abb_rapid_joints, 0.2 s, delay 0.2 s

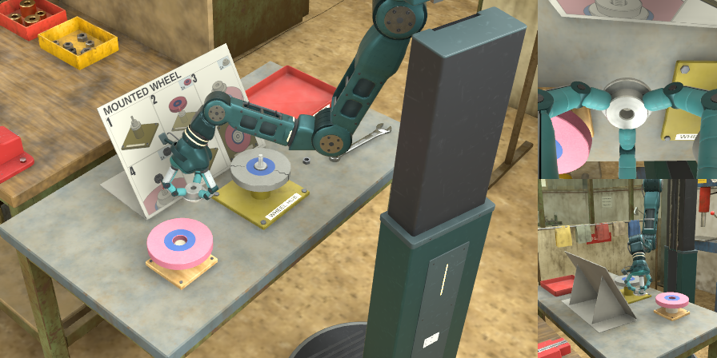R joints -52 14 94 16 -72 155, 325 362 88, -1 -2 -100, -22 -98 2, 36, tips 0 -27 136, 23 13 136, -22 13 136. Torso joints 813. Base. Camera -1026 1017 1392, 64 -41 -65, -53 -85 1
MoveAbsJ [-52.1,13.8,93.8,16.4,-72.1,154.7], vmax, fine, tool0;
g_MoveTo 36.1;
Set_thumb [0.0,-27.0,136.0];
Set_index [22.7,13.1,135.6];
Set_middle [-22.3,12.9,135.6];
Set_torso [813.1];
Set_base [0.0,0.0,0.0];

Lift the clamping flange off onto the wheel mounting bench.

MoveAbsJ [-51.8,12.7,79.2,19.9,-56.7,148.3], vmax, fine, tool0;
g_MoveTo 21.3;
Set_thumb [0.0,-18.4,131.6];
Set_index [11.9,6.5,128.9];
Set_middle [-11.4,6.7,128.9];
